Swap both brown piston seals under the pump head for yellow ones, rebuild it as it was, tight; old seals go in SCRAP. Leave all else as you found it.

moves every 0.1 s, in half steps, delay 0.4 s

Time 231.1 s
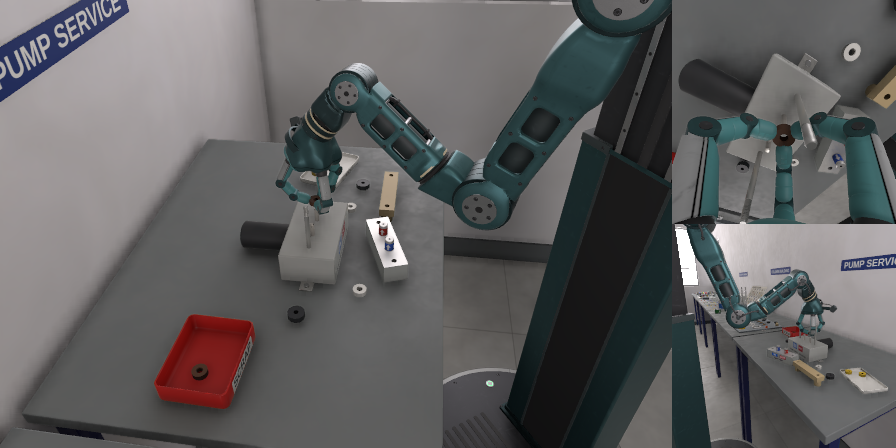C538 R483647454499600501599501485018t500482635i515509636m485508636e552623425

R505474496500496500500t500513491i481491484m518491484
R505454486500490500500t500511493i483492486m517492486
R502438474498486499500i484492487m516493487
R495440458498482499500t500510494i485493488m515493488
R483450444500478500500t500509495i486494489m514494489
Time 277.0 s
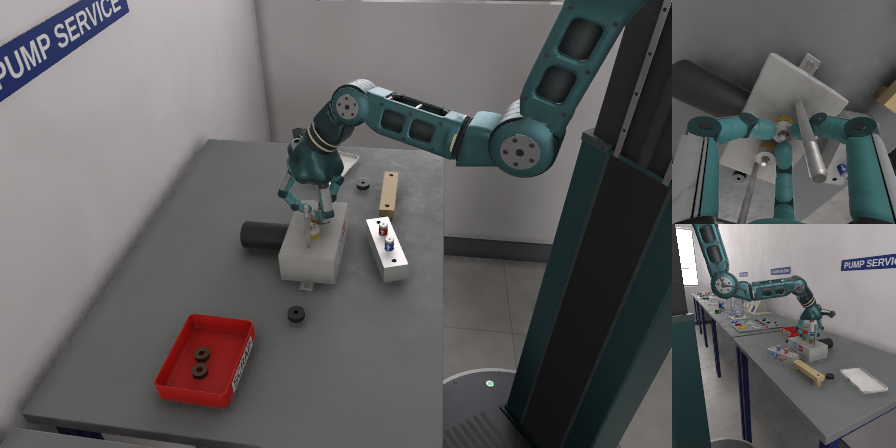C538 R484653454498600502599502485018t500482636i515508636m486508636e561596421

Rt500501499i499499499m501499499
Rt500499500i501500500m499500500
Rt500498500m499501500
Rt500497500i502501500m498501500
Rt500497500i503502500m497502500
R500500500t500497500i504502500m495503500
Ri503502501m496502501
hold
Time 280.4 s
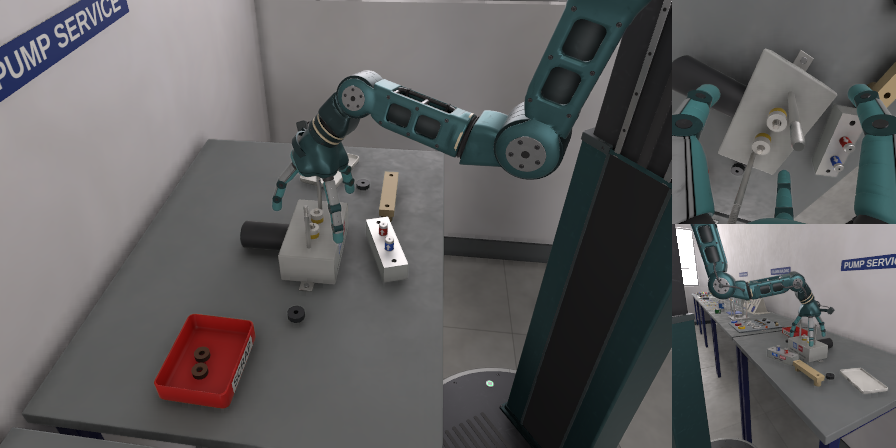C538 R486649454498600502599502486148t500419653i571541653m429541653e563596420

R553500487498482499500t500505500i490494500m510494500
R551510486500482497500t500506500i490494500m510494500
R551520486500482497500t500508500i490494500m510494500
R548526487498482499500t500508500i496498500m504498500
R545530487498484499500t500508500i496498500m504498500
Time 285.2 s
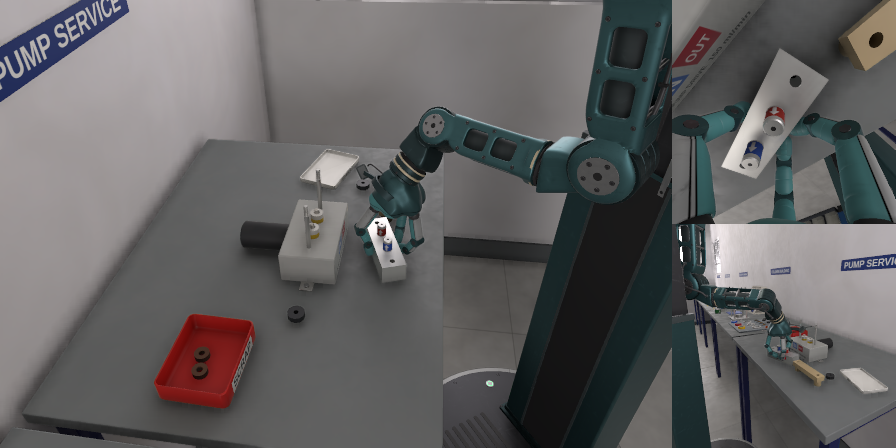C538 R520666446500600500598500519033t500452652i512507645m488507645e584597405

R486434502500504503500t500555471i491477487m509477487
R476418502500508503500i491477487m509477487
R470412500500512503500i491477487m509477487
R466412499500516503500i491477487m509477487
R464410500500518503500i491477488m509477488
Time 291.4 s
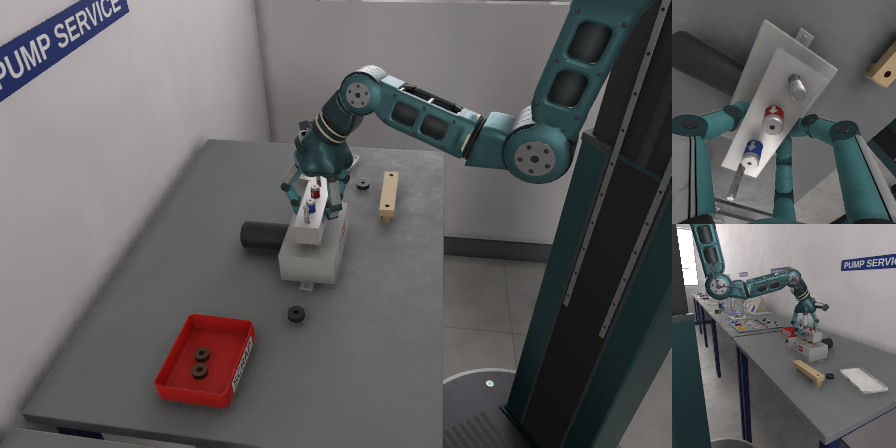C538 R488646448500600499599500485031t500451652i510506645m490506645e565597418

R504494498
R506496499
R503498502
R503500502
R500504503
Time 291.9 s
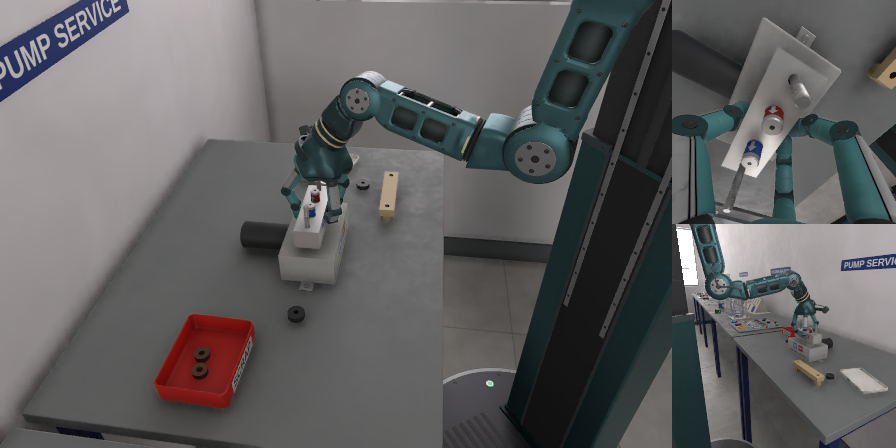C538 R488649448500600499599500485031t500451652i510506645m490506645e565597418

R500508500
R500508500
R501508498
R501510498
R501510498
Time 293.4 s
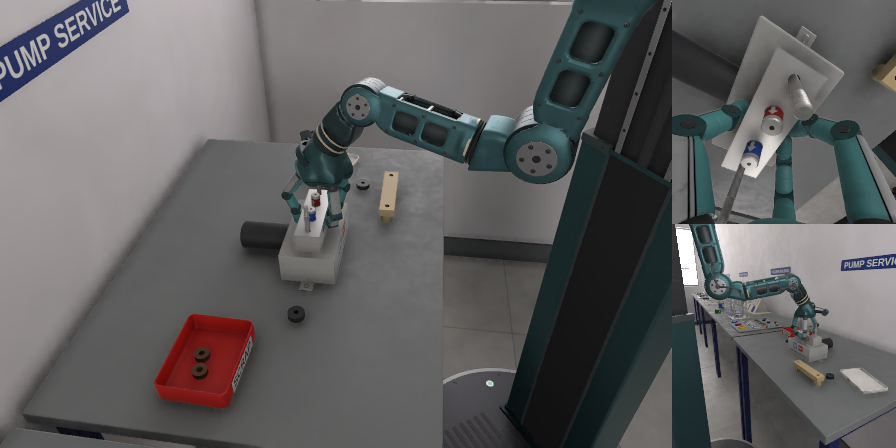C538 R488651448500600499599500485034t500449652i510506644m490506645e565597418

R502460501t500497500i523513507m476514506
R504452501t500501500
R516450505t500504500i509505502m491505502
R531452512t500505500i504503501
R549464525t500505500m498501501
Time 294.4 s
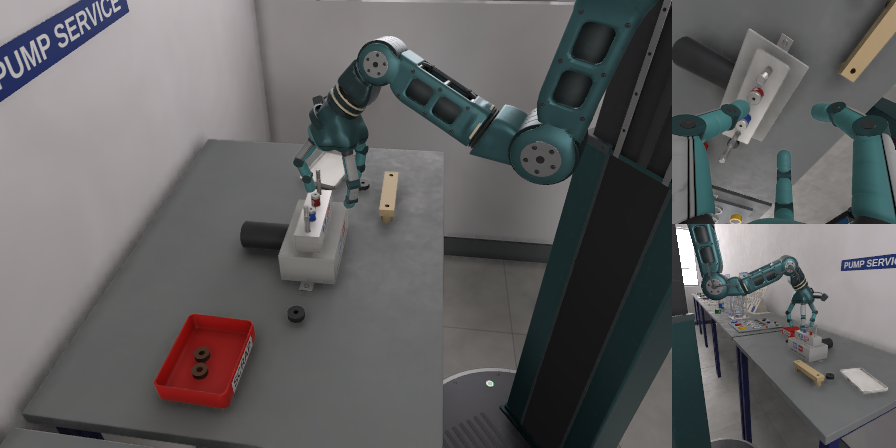C538 R496635452499600499599500485075t500450652i537522652m462522652e567597418

R548556575
R545558573
R541554565503500500500
R536546555
R528534542
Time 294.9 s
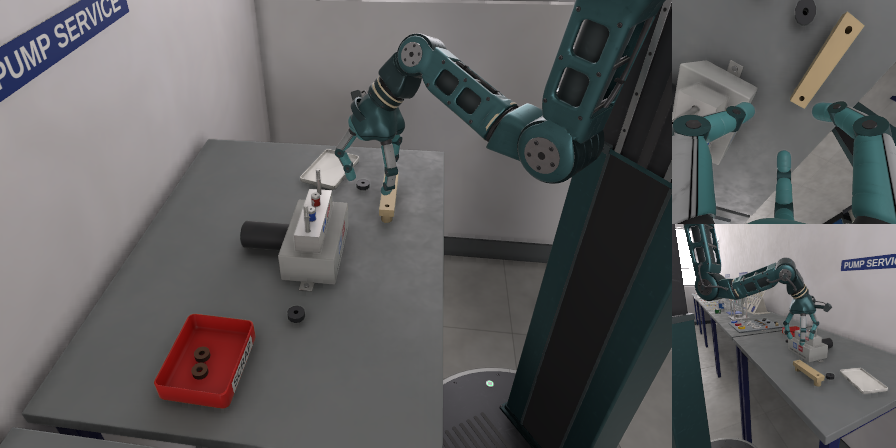C538 R512643470500600499599500485073t500455652i538522652m462522652e572597418

R521522529
R509510515
hold
hold
hold
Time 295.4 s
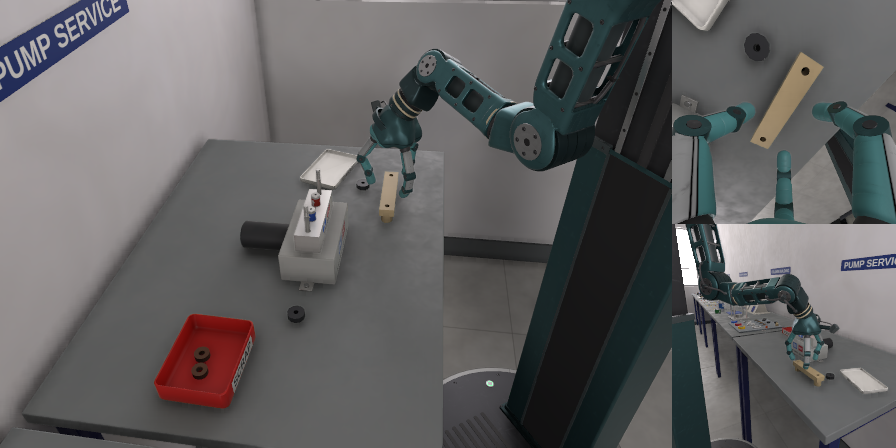C538 R522656485500600500599500485072t500455652i538522652m462522652e570597424

hold
hold
R498502499
hold
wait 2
R497508500t500501500
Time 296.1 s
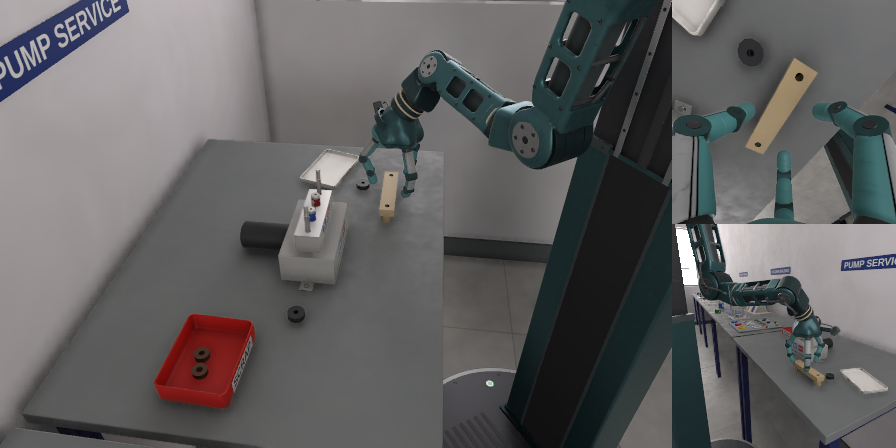C538 R523656486500600500599500485072t500455652i538522652m462522652e570596425

R494516501500498500500t500512497i485491496m515491496
R496522502t500502500i498499500m502499500
R499526502t500509499i490494498m510494498
R500526500t500498502i504503502m496503502
R500522500t500498501
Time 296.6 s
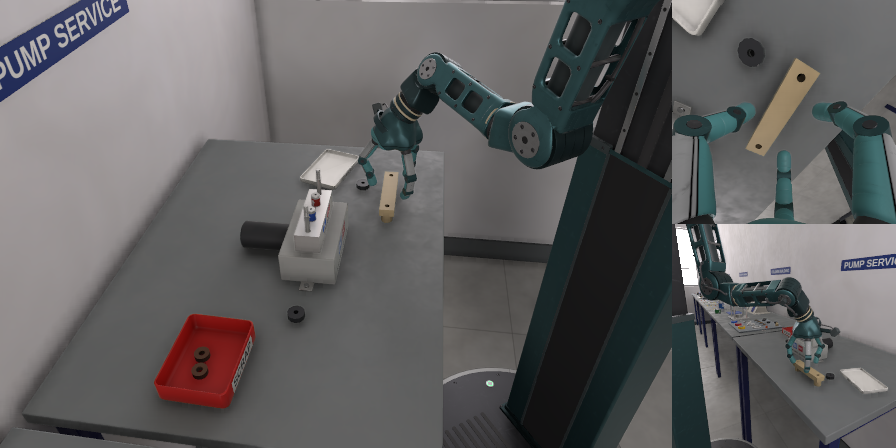C538 R522658486500600500599500485071t500456652i538522652m462522652e570596425

R500512500m495503501
hold
hold
hold
Rt500503500i497498500m502499500
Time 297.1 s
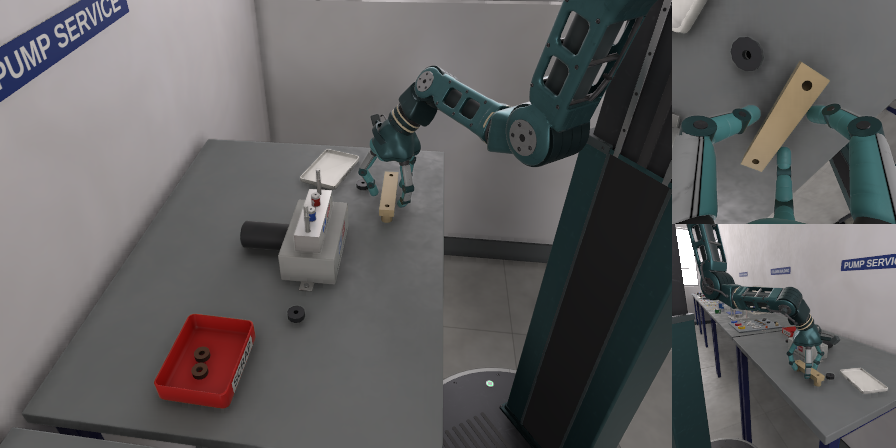C538 R522664487500600500599500486061t500461653i533519652m467519653e569596426

Rt500509500i492496500m507496500
Rt500512500i489494500m510494500
Rt500511500i491495500m510494500
Rt500504499i495497499m505497499
Rt500507497i491495496m508495497
Rt500512494i485491492m514492493
Rt500514494i485491493m514492493
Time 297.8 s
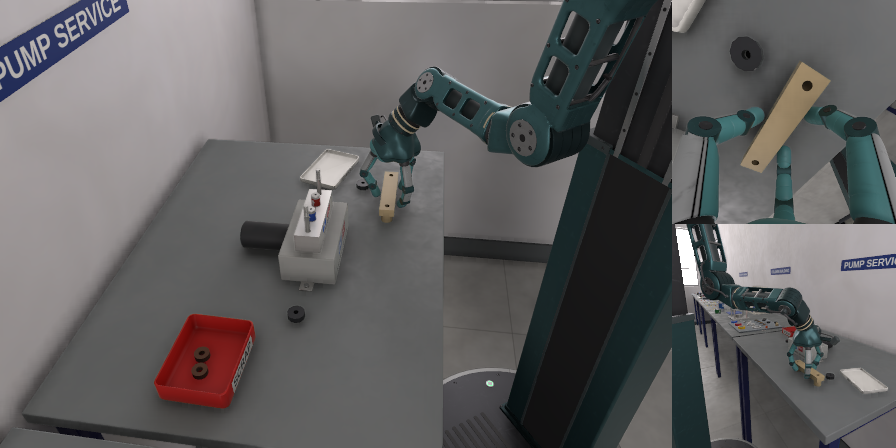C538 R522664487500600500599500486049t500468653i528516653m471517652e569596426

Rt500517494i486492494m512493495
Ri490493496m509494497
Rt500517494i491493496m508494497
Ri491493496m508494497
Ri491492496m507493496
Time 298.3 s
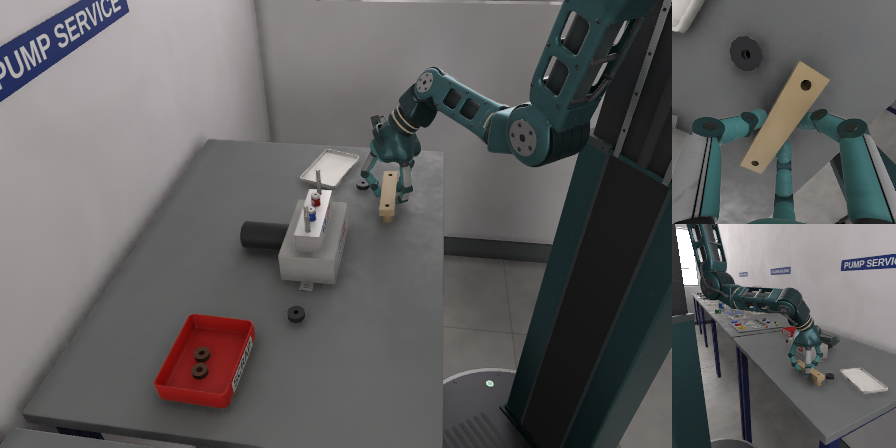C538 R522664487500600500599500486034t500470652i520511650m480512650e569596426

Ri492492496m507493496
Ri492492496m507493496
Ri492491496m507492497
R500498500i492491496m506492497
R498486499i493490496m506491497
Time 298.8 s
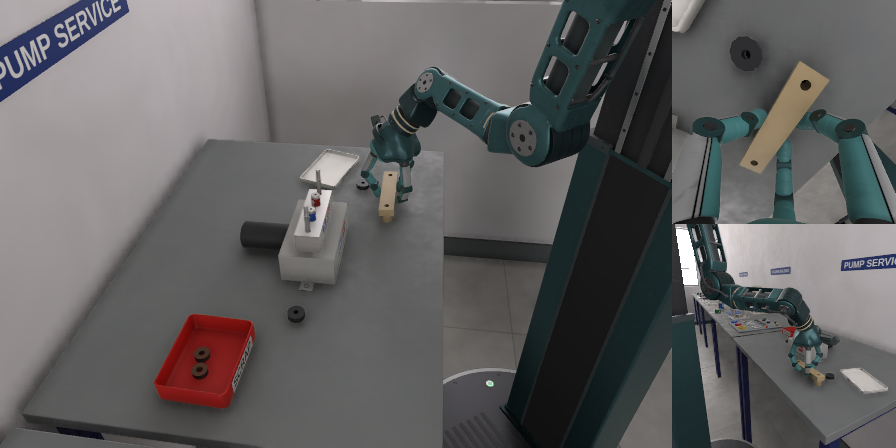C538 R522664487500600500599500486033t500470652i519511650m480511650e569596426

R495472496i493490496m506491496
R487460485i493489496m506490496
R475450473i494489496m505490496
R463438459i494489495m505490496
R453428449i494489495m505490496
R446422443i494489495m504490496
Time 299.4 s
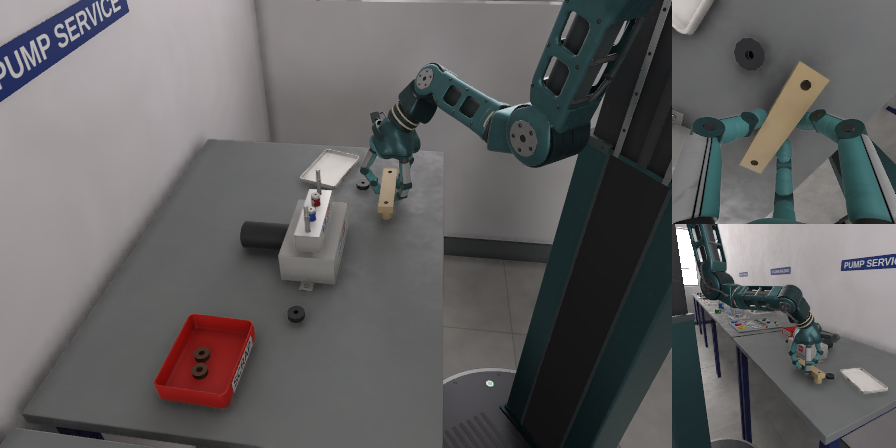C538 R521661486500600500599500486034t500470652i519511651m480511651e569596426

R444424442i495489496m504490496
R442426440t500518493i495489496m504490497
R441428439i496488496m503490497
R438432437i496488496m503490497
R436440436i496488496m503490497
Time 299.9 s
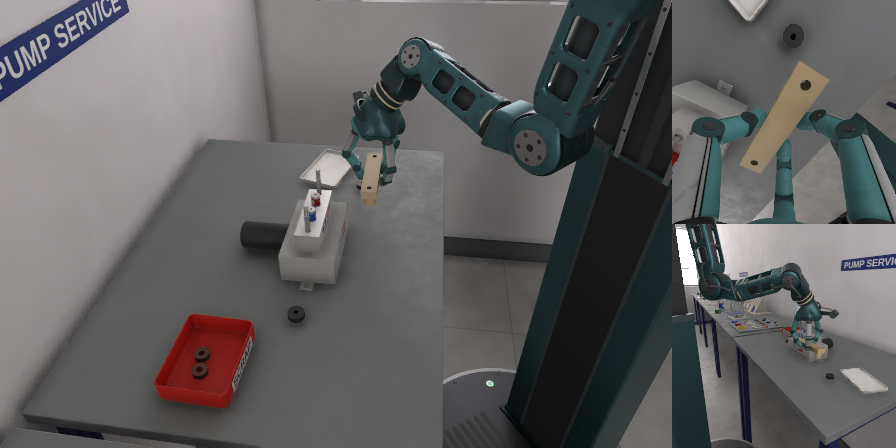C538 R511644475500600500599500486033t500470652i519511650m480511650e569597422

R438456437i496488496m503489497
R442474440i496488497m502489497
R457494454i496488497m502489497
R472506471i496488497m502489498
R487508487i496488496m502489497
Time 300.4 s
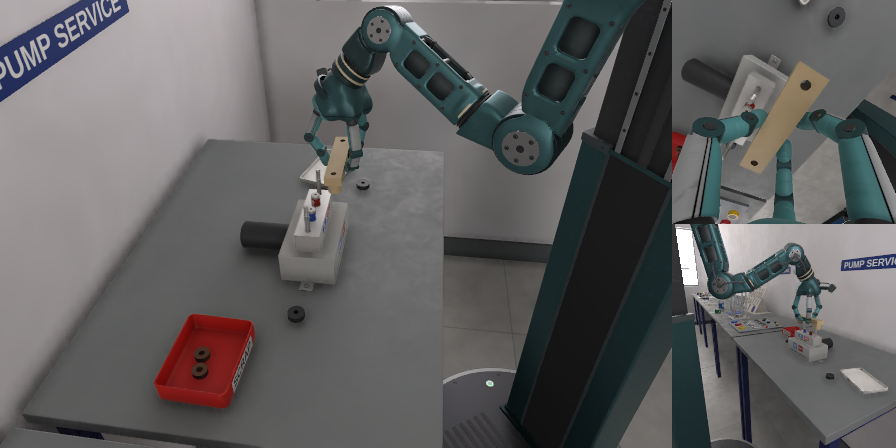C538 R495626459500600501599500486034t500470652i519511650m480511650e562596422

R495502496i496488496m502489497
R500500500500502500500i496488496m502489497
Ri496488497m502489498
Ri496488497m502489498
R500502500i496488496m502489497
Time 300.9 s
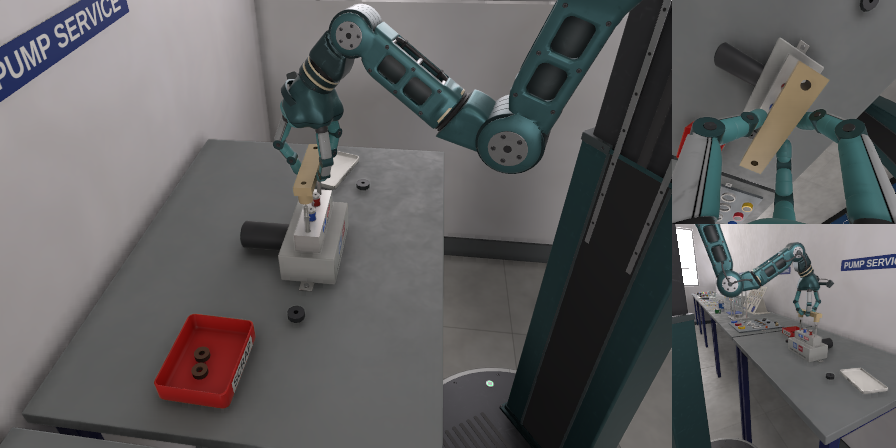C538 R484624448500600500599500486034t500470652i520511651m480512650e556595422

R503508500499500504500i496488496m502489497
R506514499501500506500i496488496m502489497
R506514499501502506500i496488496m502489497
R503514500i496488496m502489497
R500520500i496488496m502489497
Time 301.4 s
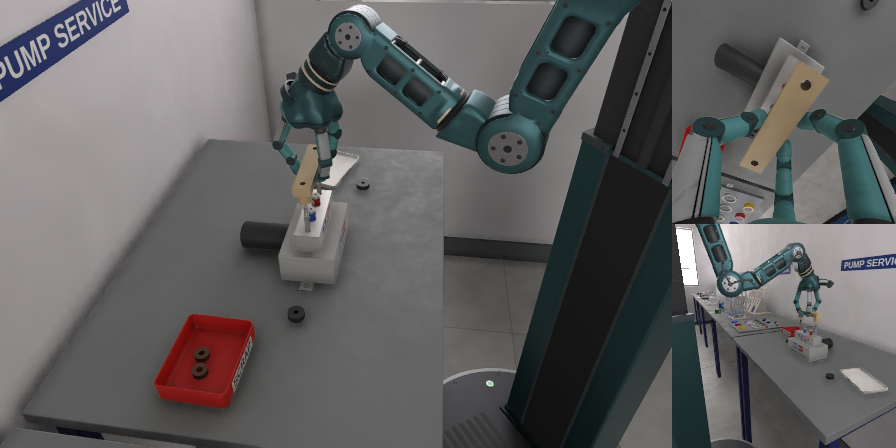C538 R484624448500600500599500485034t500470652i520511651m480512651e556595421

R498526499i496488496m502489497
R500536500i496489497m502489498
R500544500i496488497m502489498
R502540501i496488497m502489498
R501528498t500519492i496488496m502489497
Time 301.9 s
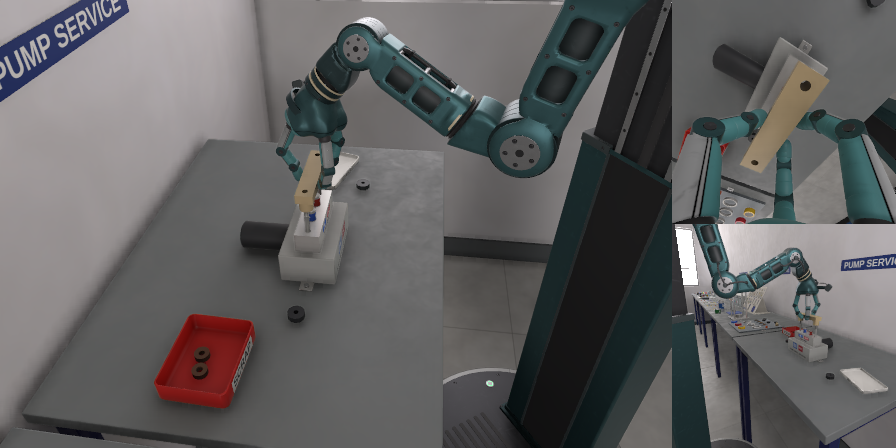C538 R485628448497600500599503484034t500470652i519511650m480512650e560596420

R500520500i496488496m502489497
R500518500i496488496m502489497
R500512500i496488496m502489497
Ri496488496m502489497
Ri496488496m502489497
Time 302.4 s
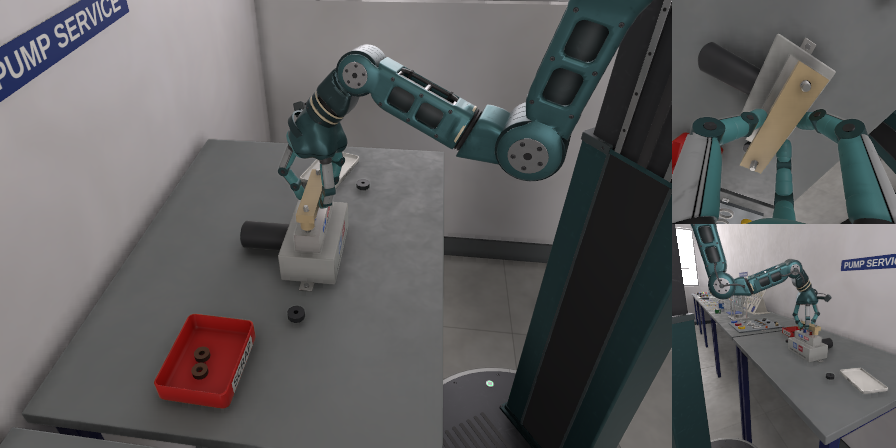C538 R485638448497600500599503484034t500470652i519511651m480512651e563596419

Ri496488497m502489498
Rt500514495i496494498m502492498
Rt500505498i499497499m501497499
Rt500499500i501500500m499500500
Rt500499500m499501500
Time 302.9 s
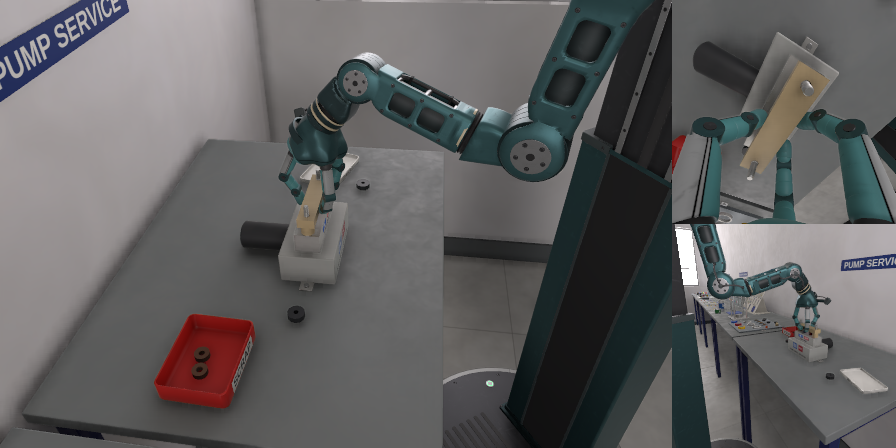C538 R485640448496600500599504484034t500470652i519511650m480512650e563596419

Rt500499500i502501500m498501500
Rt500499500i502501500m497502500
Rt500496500i507504501m493504501
Rt500495499i510506501m493504501
Rt500497500i508505502m494503502
Rt500501500i504502501
R500496500m498501501
R500486500
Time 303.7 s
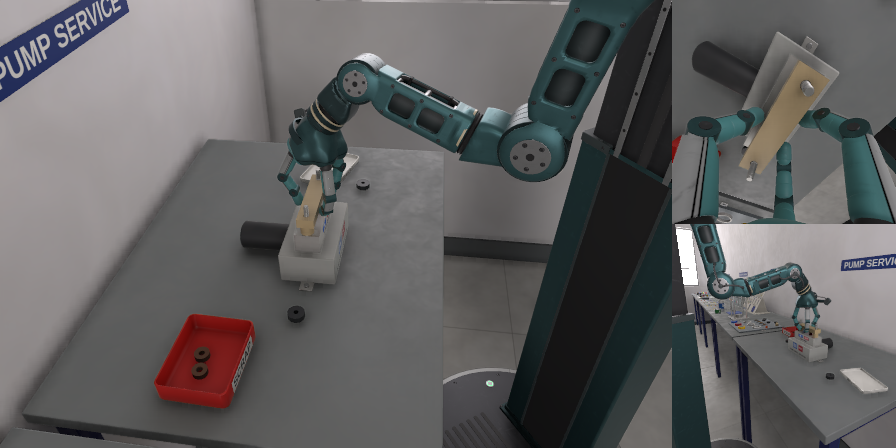C538 R485641448497600500599503484045t500465653i524514651m475515651e563596419

R500474500
R502464497500498500500
R505460491500496500500
R511460473501494498500
R512462451501490498500
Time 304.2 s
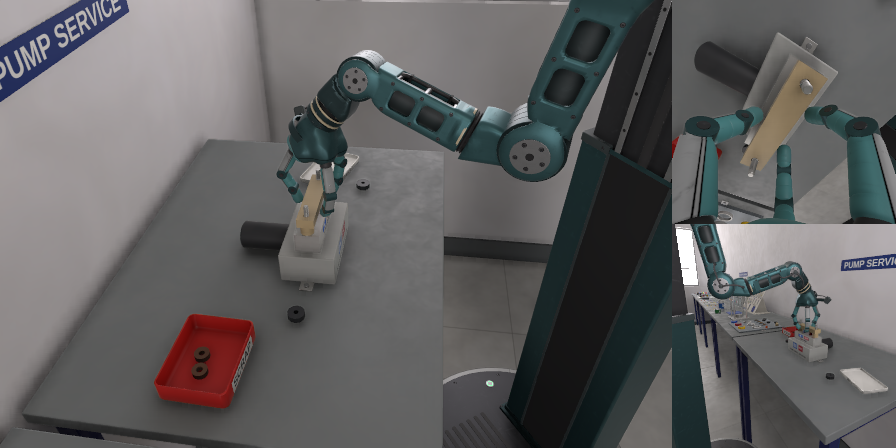C538 R485639448497600500599503484053t500465652i530517652m470517652e563596419

R506474429498484499500
R497490412498478499500
R484512407500474497500
R474532409500472497500
R468550417498470499500
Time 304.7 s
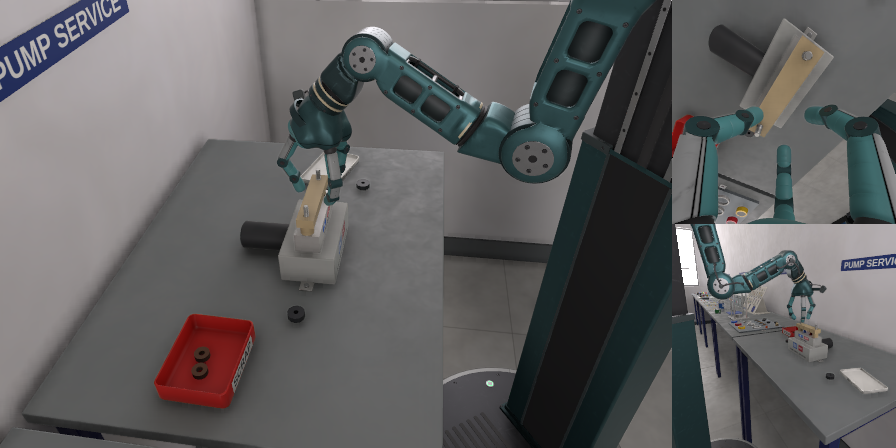C538 R487629441497600501599503491053t500465652i530517652m470517652e563596418

R468564427498470499500
R471576440498472499500
R475584450500474500500
R480584464500478500500
R484574478499484502500
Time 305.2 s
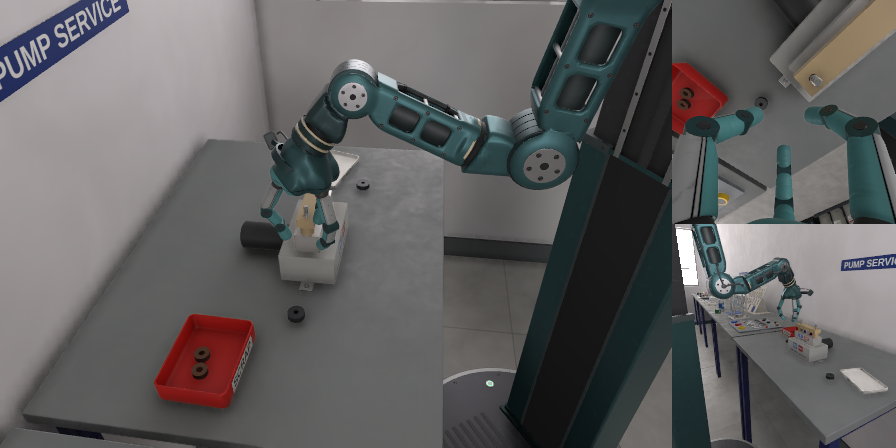C538 R482636417499600500599501516053t500465652i530517652m470517652e563597414

R491558488499490502500
R496540495499494502500
R498518499
R499504502
R500500503500500500500
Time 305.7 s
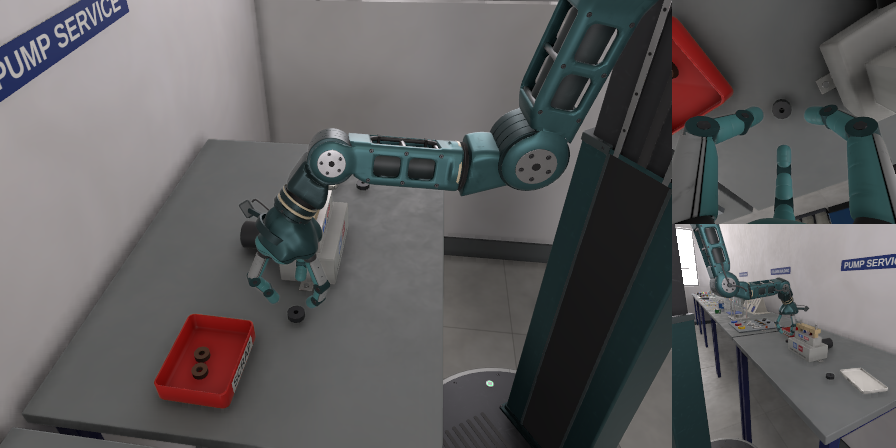C538 R476657407500600500594500535053t500465652i530517652m470517652e559596413

hold
R500502500t500502500i498499500m502499500
R500508500m503498499
R499516502t500506498i492495497m509495497
R499522502t500501500i499499500m501499500
R500526500t500505499i493496498m506497498
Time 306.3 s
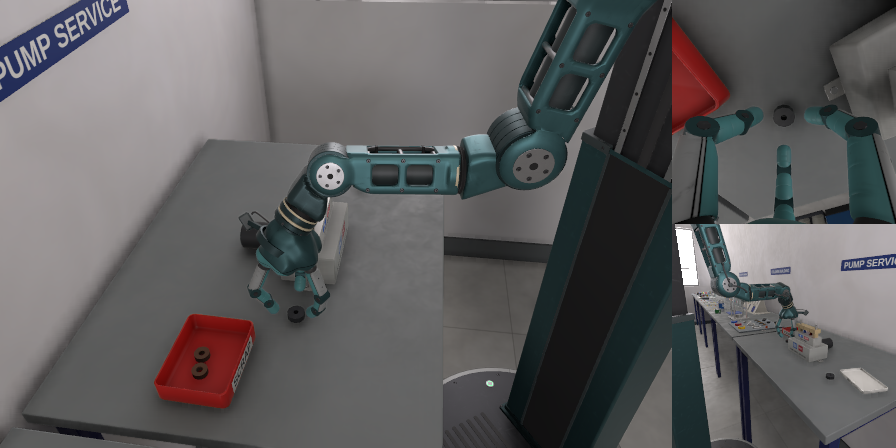C538 R476660407500600500593500537053t500465652i530517652m470517652e558596413

R500526500t500499501i502501501m497502501
R500522500t500503499i496498499m504498499
R500512500t500498501i503502502m496502502
hold
Ri503502501
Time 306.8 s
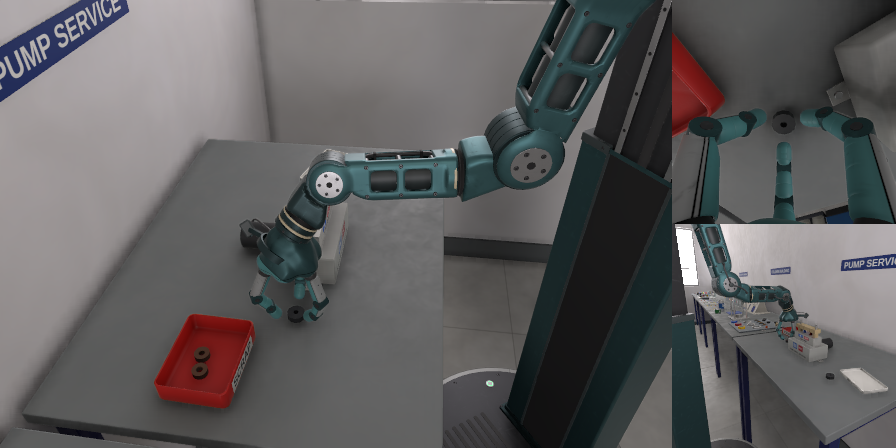C538 R476665407500600500593500537042t500469652i525515651m476514651e557595413

hold
Rt500503500i497498500m503499500
Rt500505500i496498500m505497500
Rt500505500i496498500
Rt500505500i496497500m505497500
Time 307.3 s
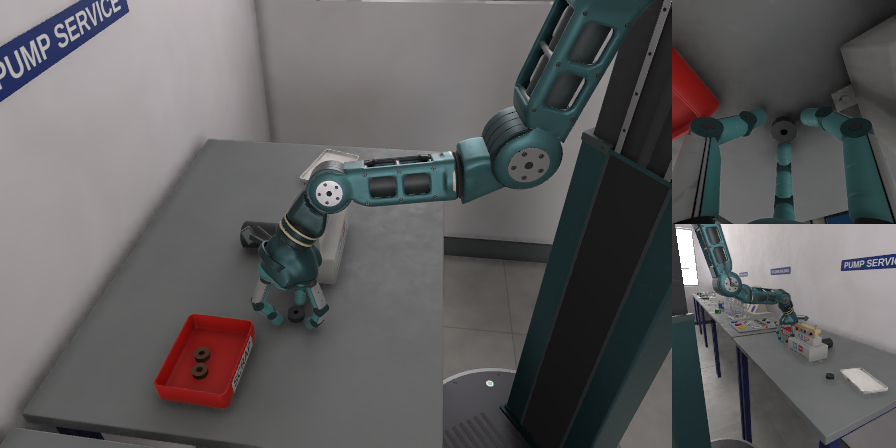C538 R476668407500600500593500537046t500469652i527515653m473515653e556595413

Rt500505500i496497500m505497500
Rt500505500i496497500m505497500
Rt500505500i495497500m505497500
Rt500505500i496497500m505497500
Rt500502499i497498498m504498498
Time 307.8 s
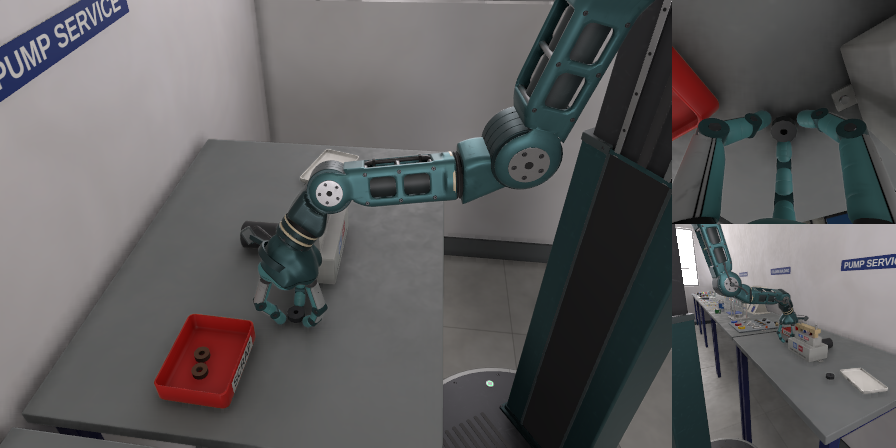C538 R476668407500600500593500537033t500475652i522513653m479512653e556595413

Rt500507497i491495495m510494495
Rt500512494i485491491m516491491
Rt500513493i484490491m517490490
Rt500512494m516491491
hold
hold
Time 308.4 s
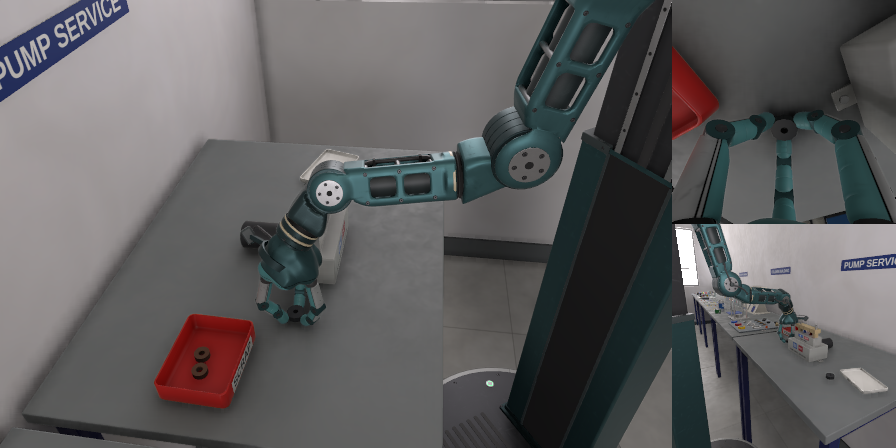C538 R476668407500600500593500537025t500479653i518511652m483510653e556595413

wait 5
R500498500
R500484500500498500500
R500468503500496500500
R501446508500486500500
R503432515500474500500
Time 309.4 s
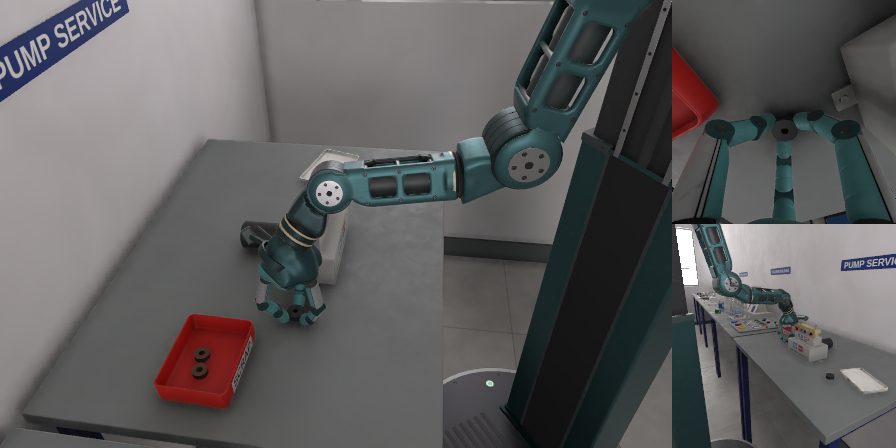C538 R476668407500600500593500537023t500481652i518510652m484509652e556595413

R504428521500466500500
R505432524500462500500
R504436528500460497500
R504442531500460497500
R504446534500462500500
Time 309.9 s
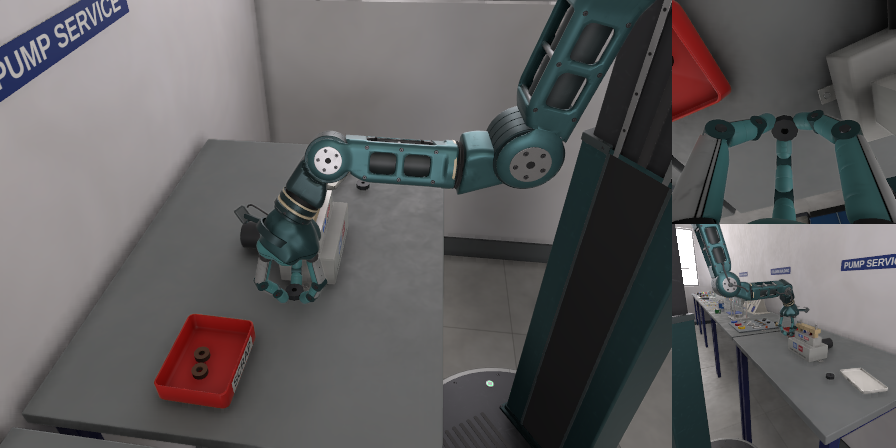C538 R476655409499600500587500549023t500481652i518510652m484509652e558596414

R505448536500462500500
R505448542501460498500
R509452547500462497500
R510460556500464497500
R509470560501468498500
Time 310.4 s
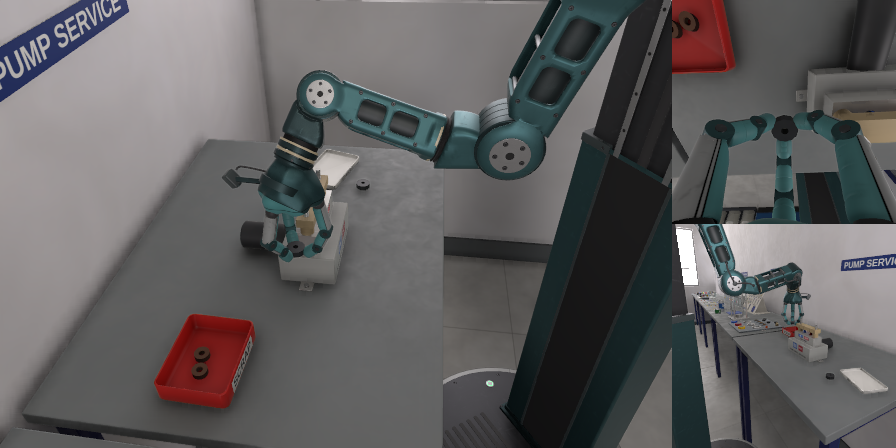C538 R477639417499600500564501577023t500481652i518510652m484509652e553594417

R508486552500478500500
R508500539498486499500
R504502521
R501500506501498498500
hold
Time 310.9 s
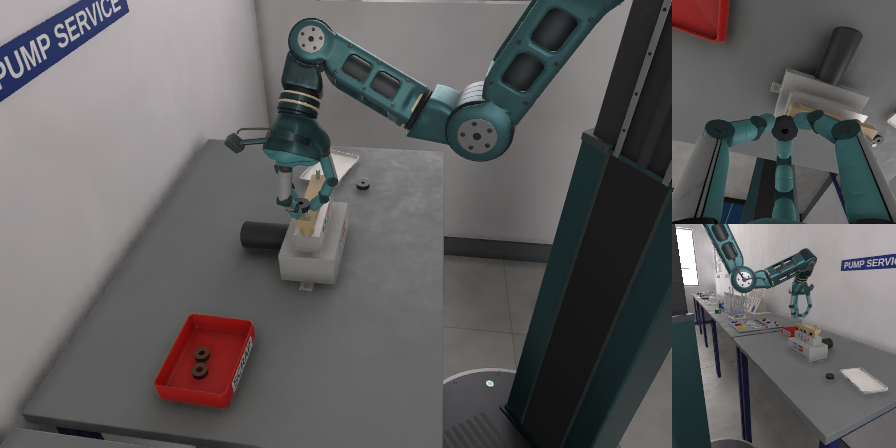C538 R480628431499600500536500593023t500481652i518510652m484509652e545591424

hold
R501506498
R504512498
R504516498
R501516498
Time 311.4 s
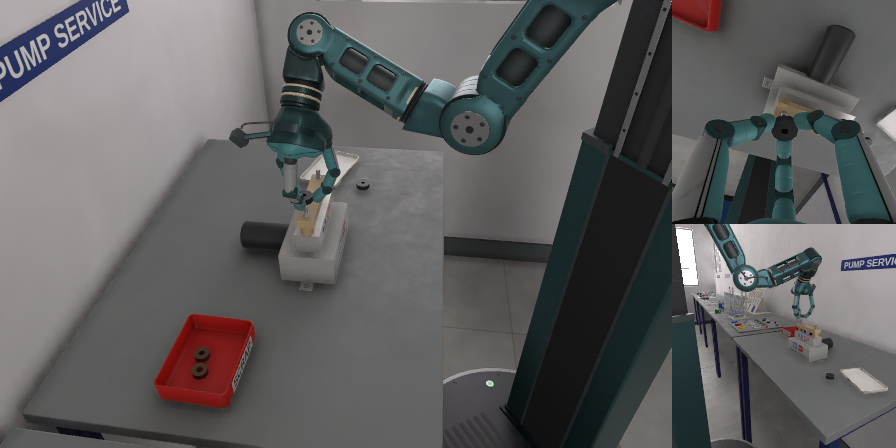C538 R480629435500600500532500595023t500481652i518510652m484509652e544590427

R500518500
R500518500502506501500i484490491m516492491
R500512500502534501500i484490491m516492491
R500504500500564500500i484490491m516492491
R500500500500580500500m516492491
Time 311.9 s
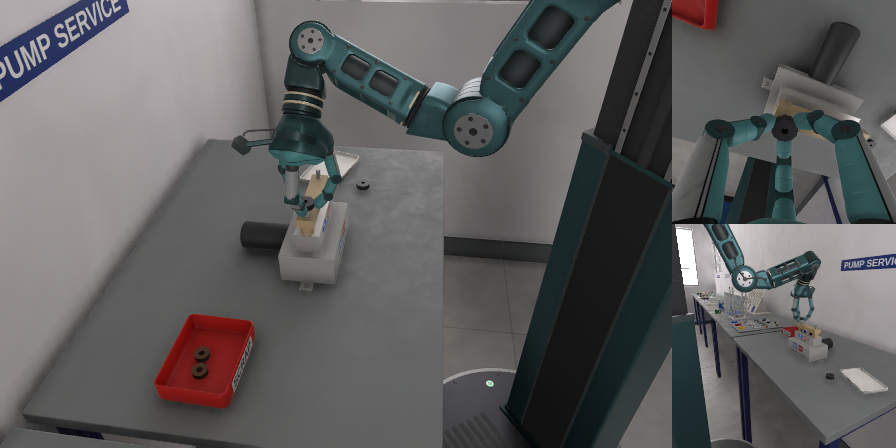C538 R481632434500600500532500595023t500481652i518510652m484509652e545591426

R500500500500584500500m516492492
R500500500500584500500m516493492
R500500500502582501500m516493492
R502500501502582501500m516493491
R502500501500576500500m516492491
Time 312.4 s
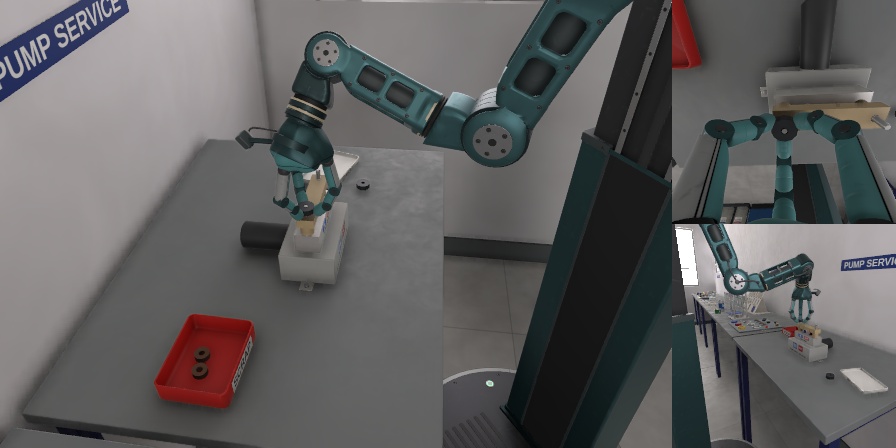C538 R481634434500600500571499570023t500480652i518510652m484509652e551593423

R502500501500550500500m516493492
Rm516493492
R502500501i484490492m516493492
Rm516493492
Rt500509496i488492494m512494494
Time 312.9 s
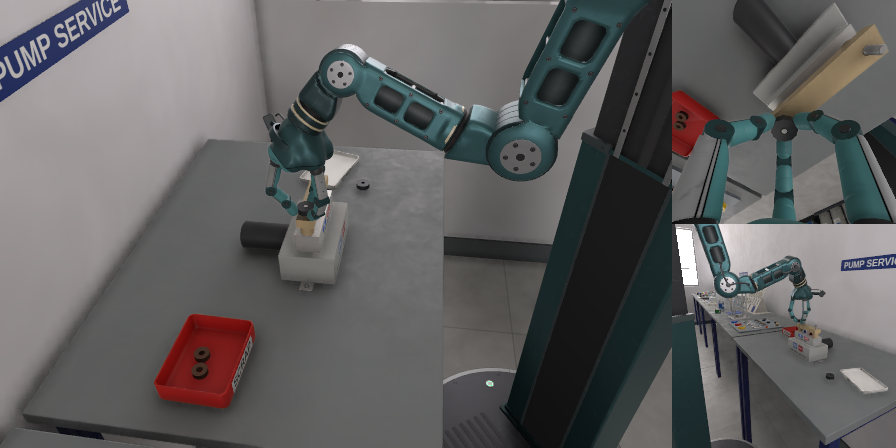C538 R480634434500600500600500506023t500480652i518510652m484509652e558596418

Rt500503499i496497498m504498498
Rt500499500i501500500m499500500
Rt500499500
Rt500498500i501501500m499501500
Rt500498500i502501500m498501500
Rt500495500i505503500m494503500
Rt500492500i506503500m493504500
Rt500494500i505503500
hold
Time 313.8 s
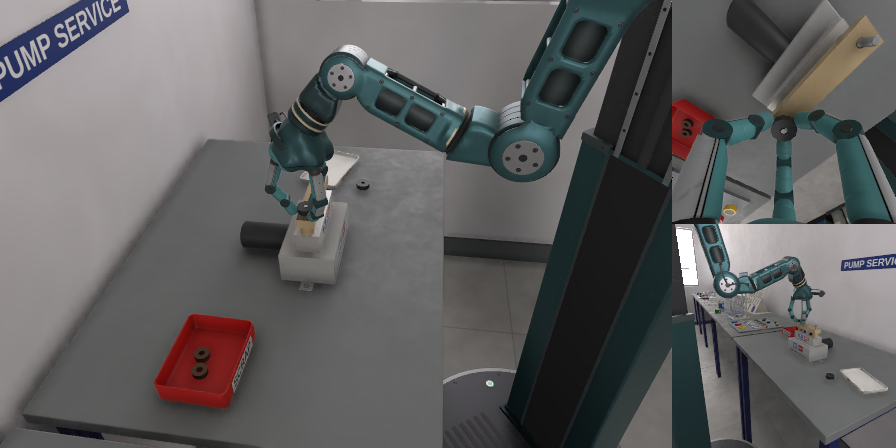C538 R481634434500600500600500503027t500478652i519511652m482511652e559596418

R500498500
R503494500500494500500
R509490505500490500500
R523494520500488500500
R534498534500488500500
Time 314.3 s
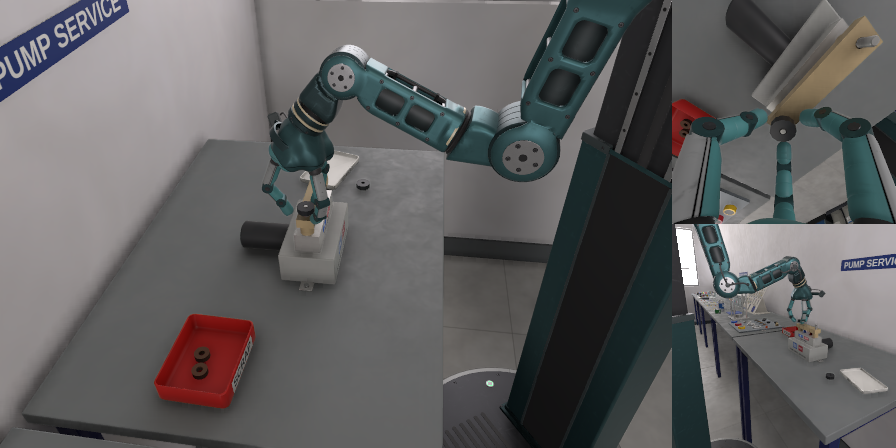C538 R481634435500600500600500503043t500470652i525515652m475515652e559596418

R548500529500488500500
R554502511498488499500t500504499
R543502483498488499500t500507499
R522502459498486499500t500507499
R490502444498484499500t500504499
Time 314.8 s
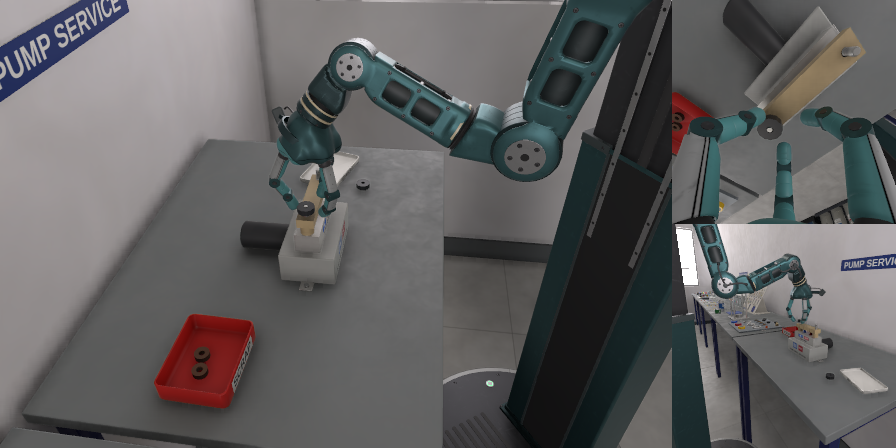C538 R484633438500600501599500511046t500466653i526515652m474515652e561596418

R461500452500486500500
R446500481500486500500t500496501
R448500515500486500500t500492502
R472502546500488500500t500491503
R504502561500490500500t500493502
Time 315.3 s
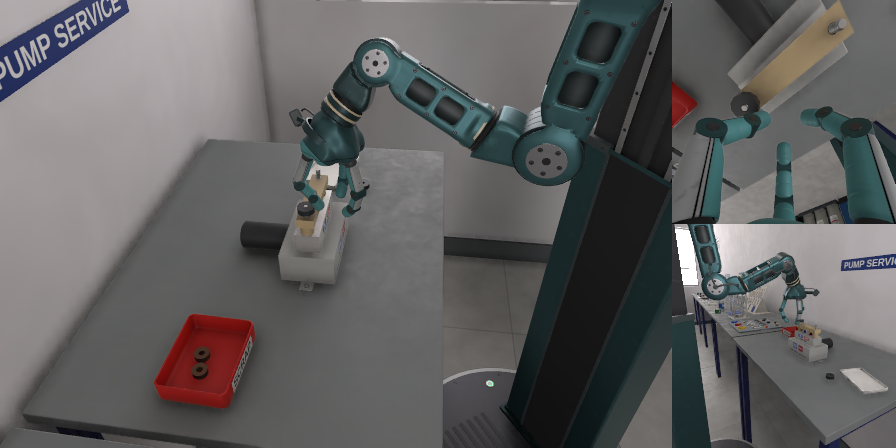C538 R492633435500600500598500522040t500476651i526515652m474515652e567597416

R534502551500488500500
R551500529500488500500t500503500
R545502494500488500500t500506499
R529502462500486497500t500508498
R503502440498484496500t500505498
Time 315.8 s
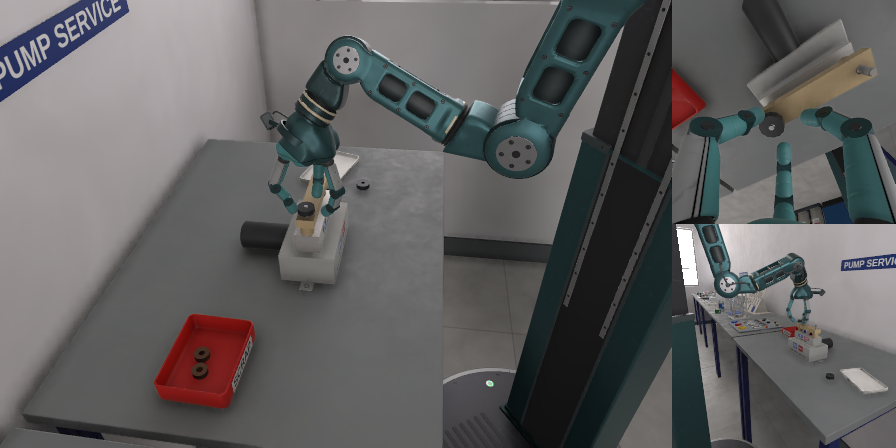C538 R484633439500600500594500533047t500465654i526515652m474515652e559595420

R471500445500486500500
R450502469500486500500t500496502
R446500501500488500500t500492503
R462502539500488500500t500491503
R488502561499488502500t500494502
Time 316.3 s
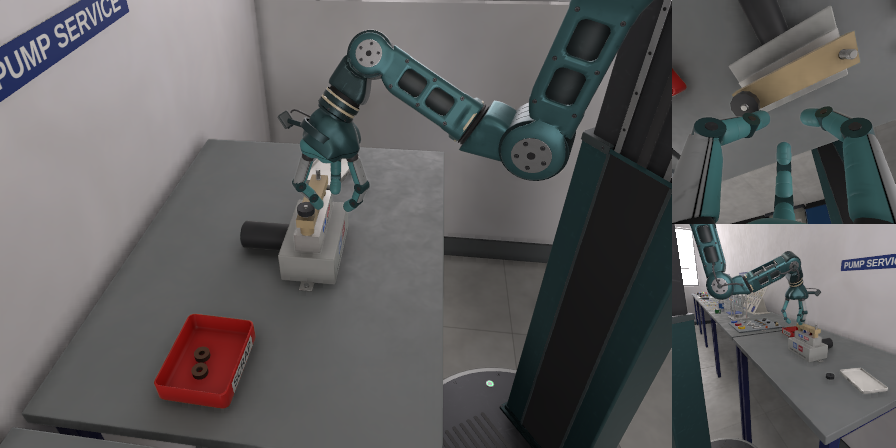C538 R492633438500600500590500543040t500475651i526515652m474515652e564596419

R519500557499488502500
R541500539500488500500
R548500504501488498500t500506499
R538502471500488497500t500507498
R515502441497486498500t500506498
